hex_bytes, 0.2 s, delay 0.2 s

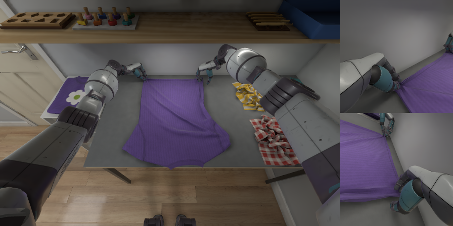R 247 656 762, 9 99 -8, -78 12 62, 40, tips 21 27 153, 29 88 155, 6 88 155. L -187 661 805, 49 87 7, -30 24 -92, 0, tips 19 -48 154, 32 -61 155, 6 -63 156. Base. Head 0 54. Camera 1488, 0 81 58, 100 0 0

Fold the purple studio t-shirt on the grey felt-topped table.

78D77380D800800800A9C800800800800800800800800800800800800800800800FFA800800800800800800800800800800800800800800
